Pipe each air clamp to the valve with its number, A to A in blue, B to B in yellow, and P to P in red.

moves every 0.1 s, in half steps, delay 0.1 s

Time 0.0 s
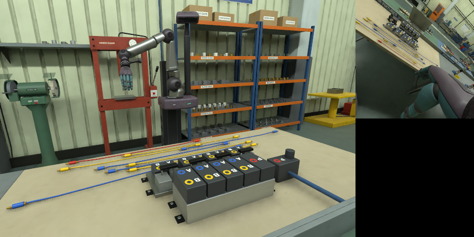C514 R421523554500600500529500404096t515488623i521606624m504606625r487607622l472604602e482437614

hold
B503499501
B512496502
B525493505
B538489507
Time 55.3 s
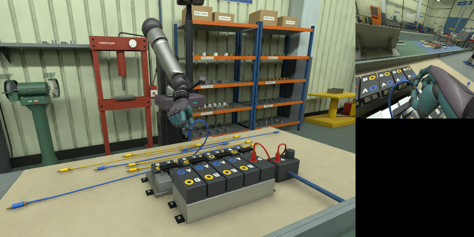C514 R514549404537585463452483414002t518534606i520557608m507545562r490543556l478542550e469449498

R626470481490522458500
R625472477490524458500
R620480470492524458500
R596504454492524460500
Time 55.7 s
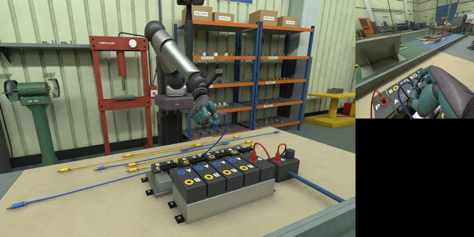C514 R536544399550572453438493422002t518534606i520557608m507545562r490543556l478542550e474455491

R564530439492522462500
R524558439494516471500
R496574449497510481500
R487574470t503518490i503482487e488574460
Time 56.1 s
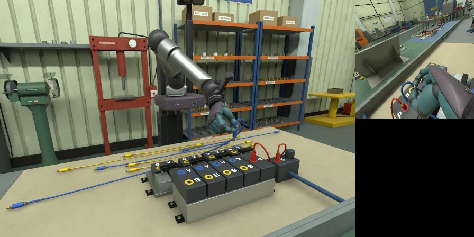C514 R544551389557561445429503429002t518534606i520557608m507545562r490543556l478542550e476468480

R490560486
R494538497498500500500t502514493i502485490
Rt502515492
Ri503486490
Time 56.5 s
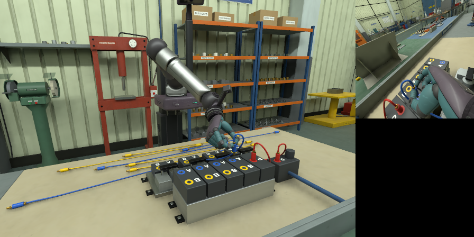C514 R542560387558560445429503430003t519534607i519557608m507545562r490543556l478542550e475475476

hold
hold
hold
hold
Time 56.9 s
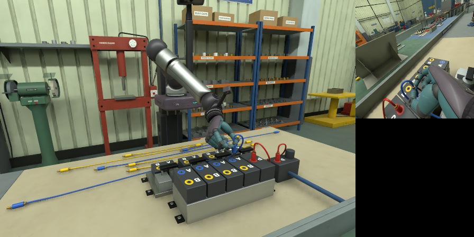C514 R542560387558560445429503430003t519534607i519557608m507545562r490543556l478542550e475476476

R498498502
hold
hold
hold
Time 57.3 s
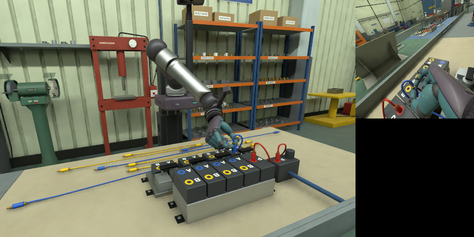C514 R542560387558560445429503430003t519534607i519557608m507545562r490543556l478542550e475476476

hold
hold
hold
R498508500499494506500
R498516500496490512500
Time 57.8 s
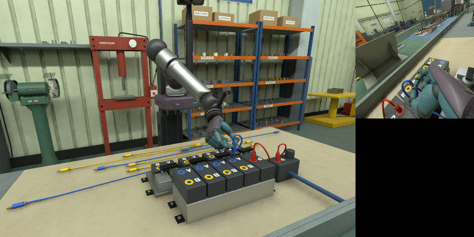C514 R542560387558560445429503430003t519534607i519557608m507545562r490543556l478542550e475476476

R498520500496490512500
R500518502
R500514502
R499512504
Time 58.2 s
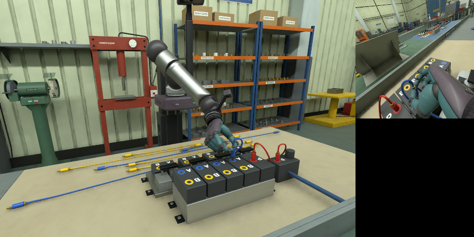C514 R542563387557562446433498426003t519534607i519557608m507545562r490543556l478542550e475477475

hold
hold
Rt501518490i503483488
Rt502521487i504480485
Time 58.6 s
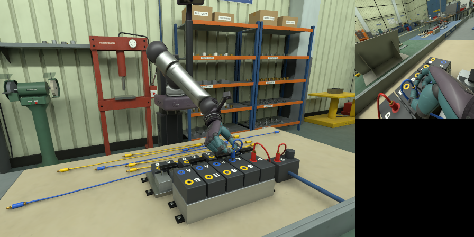C514 R542564387557562446433498426003t519534607i519557608m507545562r490543556l478542550e475478475

R500502502t502524484i505478482
Rt503527482i506476480
R501504504t503531477i507473475
R501506504
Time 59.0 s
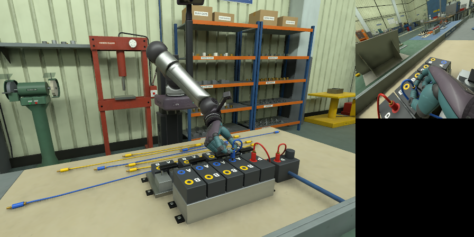C514 R542564387557562446433498426003t519534607i518557608m507545562r490543556l478542550e475478475

R501510506
R501512506t503529477
R501514506
R501516504
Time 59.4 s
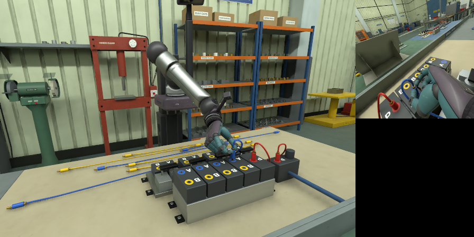C514 R542564387557562446433497426002t519535607i519559608m507545562r490543556l478542550e475479475

R499518504
R501514504
R499512504
R499510504
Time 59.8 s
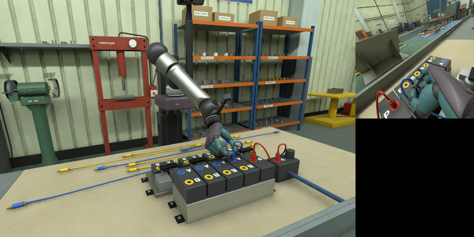C514 R542566387557562446433497426001t521536606i518559608m507545562r490543556l478542550e475480474

hold
hold
hold
hold
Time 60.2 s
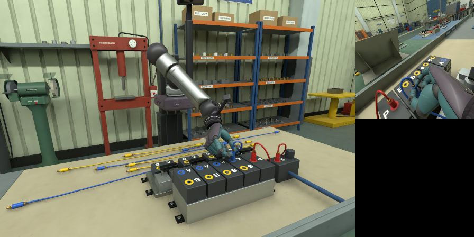C514 R542566387557562446433497426001t521536606i518559608m507545562r490543556l478542550e475480474

hold
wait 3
Rt500527479i507471474
hold
hold
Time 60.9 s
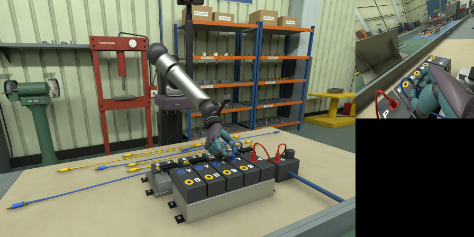C514 R542567387557562446433498426001t520536606i519559608m507545562r490543556l478542550e475480474

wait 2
R499500504t500521486i505477483
R499496504t499507496i501492496
Rt500499500i500501500
R502494502t500497500i500504500
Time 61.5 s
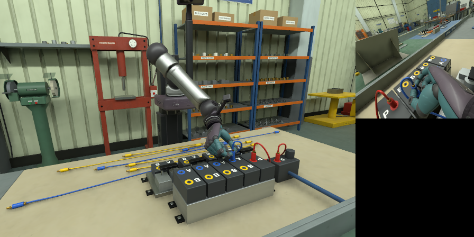C514 R542566387557562446433498426002t520535606i518559608m507545562r490543556l478542550e475480475

R500490502t501495501i500505500
R498484500500500502500t500496500
R498476498493500509500t500497500i500501500m500499502r500499502l500499501
R498472498486500514500t498499500m500499506r500498504l500499503
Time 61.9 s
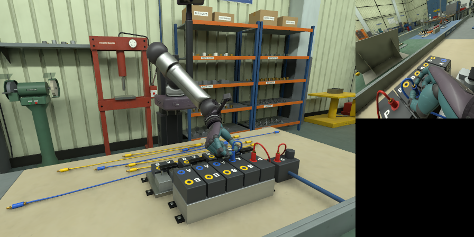C514 R542565387556563446433497426009t520531607i518564608m507545562r490543556l478542550e476478475

R500478500486500514500l501498506
Rt498500500i499500500m500500506r500499506l501499504
Rm499500506
R500498502498500500500r500500504l500500502
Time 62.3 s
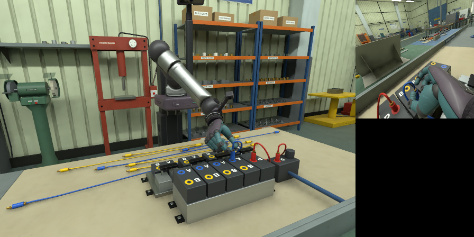C514 R542562387552563442433488427009t518530607i518563608m507544569r490541561l478540555e478477475

hold
Rm500500502r500500502
Rr500500502l501500502
Rt500505500i501495500l501499502
R498500502m500500501l501499502
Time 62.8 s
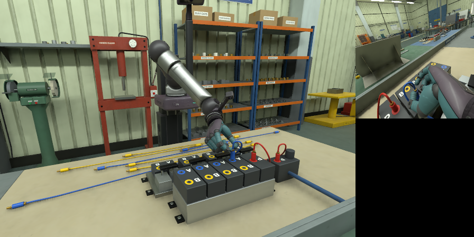C514 R542562387552562442433488427008t518530607i518564608m506544574r490541565l478540558e477477475

Ri501495500
Ri500496500
hold
Rt500501500
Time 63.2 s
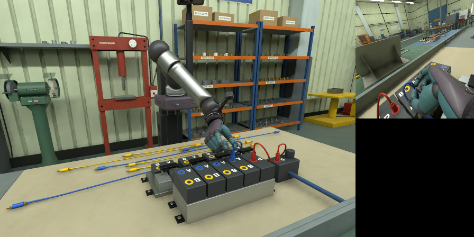C514 R542562387552562442433488427000t518535607i518558608m506544574r490541566l479539559e477477475

Rt500499499i501498499
Rt500505496i501493496m500500498r500500498l500501498
Rt501510494i502488494m500500497r500500497l501500497
Rt501510495i502490494m500500497l501500497
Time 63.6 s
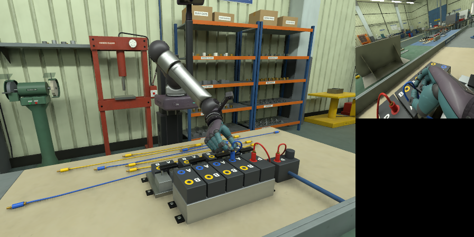C514 R542562387552562442433488427000t518536606i519556607m506544573r490541565l479539558e477477475

R500500502t501508496i502492496m500500497r500500497l501501497
R500504502t500507497m500500497r500500497l501501498
R500508502t500505497i500494497m500500497l500500498
R500516502t499504498i499496498m500500497r500500497l500500498
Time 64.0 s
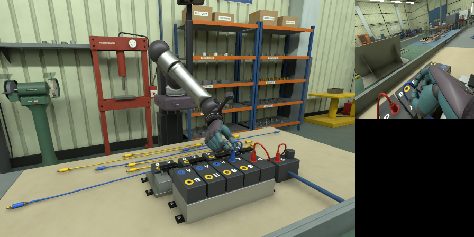C514 R542562387552562442433488427000t519536606i520555608m506544569r490541561l479540555e477477475

R500524502t499503499m500500497l500500498
R501530504t499502499i500497499r500501498l500501499
R501536506t498502500l500501500
R501540506m500500501r500501500
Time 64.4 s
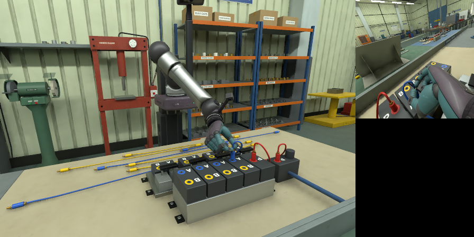C514 R542563386552562441433487427000t521536605i519555607m506544566r490541559l479540553e478479474

R501542506t497504499i501496499m500501500
Rt497506498i501494498m500501499r500501499l500500499
Rt497507498i501493498m500501498r500501498l500501499
Rt497509497i501491497m500500498l500501498
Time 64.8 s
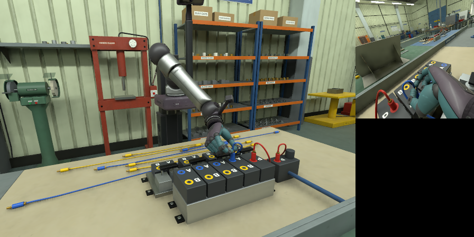C514 R542565387552561441433487427000t522536605i519555606m506545565r490542558l478541552e478480474

Ri501490497m500500498r500501498
Rt497510496
R501530506
R499520506t497506498i501495499m500500502r500499502l500499501
R499508504t496499501i499503501m500498504r500496504l501499503e498504500
R499500504t496494502i499509502m500499507r500498508l501497506e493498503
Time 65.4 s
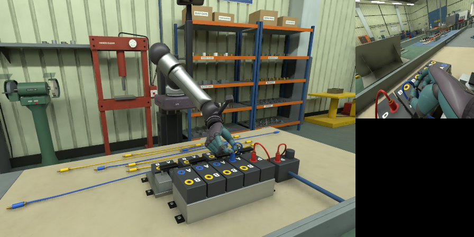C514 R542565387552562441433487427000t522536605i519556606m506544565r490541558l478541552e478480474

R498494502t495492502i498510502l501498507
R496490501t495491502i498510502r500500505
R497486504t496493502i500503501m500500502
R492470511t499497501m500500504l500500501
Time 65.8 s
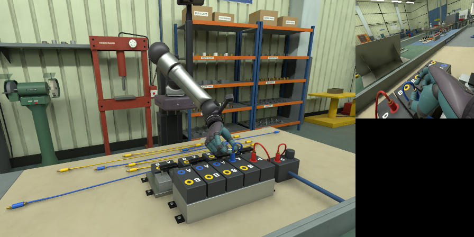C514 R542564387552562442433488427012t516528607i517566608m506544571r490540565l479539559e477479475

R487450520500502500500t501501500i500498500
R483432542504506499500
R486426563510510498500
R497442572519518495500
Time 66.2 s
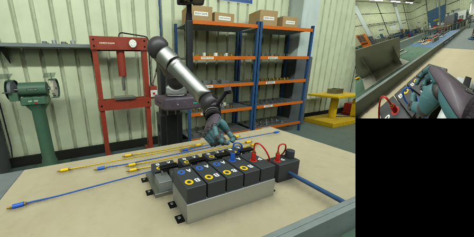C514 R539553394551564442430491429011t517529607i517565608m506543574r490540566l479539559e476469480

R507466572527526494500e519442533
R516488567531532493500
R520500564534534491500
R523506562536534491500
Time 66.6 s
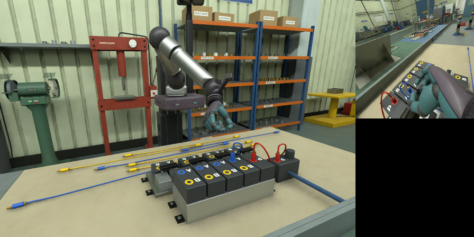C514 R541550403545570445420503440011t517529607i517565608m506543574r490540566l479539559e479460485

R525508561536532491500
R525510559536532491500
R525512559536534491500
R524514556536534491500
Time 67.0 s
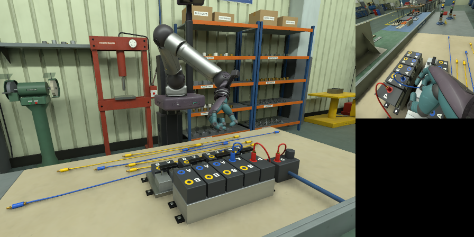C514 R545552413539579452411518458010t517529607i517565608m506543574r490540566l479539559e484459485

R526514557536534491500
R524514556536532491500
R524514556534532491500
R524514556534532491500
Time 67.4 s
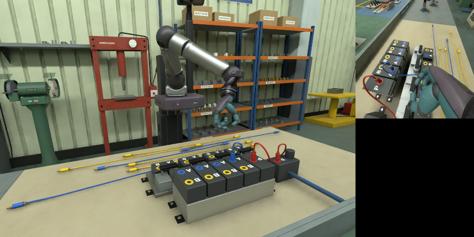C514 R549555423534586461406529481010t517529607i517565608m506543574r490540566l479539559e487462483

R524514554534534491500
R524514554536534491500
R524512554536534491500
R524514556536534491500
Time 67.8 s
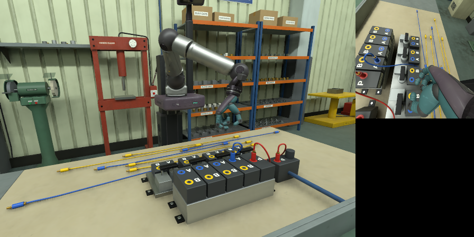C514 R553558432532591472407535506010t517529607i517565608m506543574r490540566l479539559e490466480

R524512554534532491500
R524514556534532491500
R522512554534532491500
R522514554536534491500
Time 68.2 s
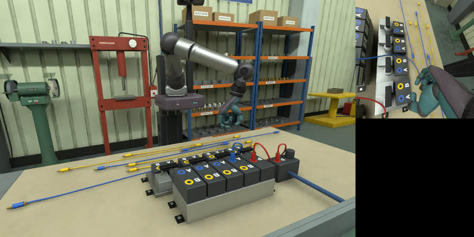C514 R557560442533593484412536531010t517529607i517565608m506543574r490540566l479539559e491470477

R522512554536534491500
R522514554534534491500
R522514554534534491500
R522518554534534491500
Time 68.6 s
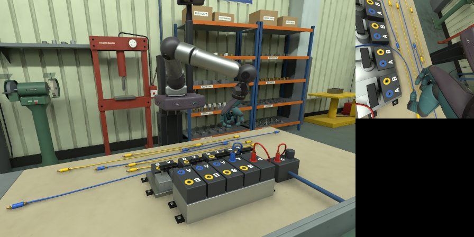C514 R561563451535593496422531555010t517529607i517565608m506543574r490540566l479539559e491476474

R522518552534532491500
R523522550534532491500
R521524550534532489500
R519530547536534489500
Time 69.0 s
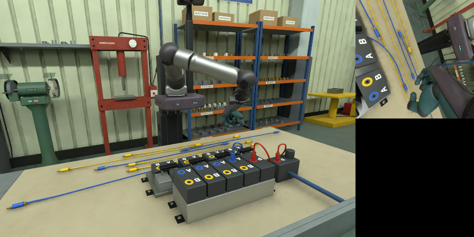C514 R566566460540591507436522574010t517529607i517565608m506543574r490540566l479539559e489482471

R517534545536534491500e475566482
R516540541534534491500e465588480
R514548537534532491500e462602482
R511564530530528491500e462618486
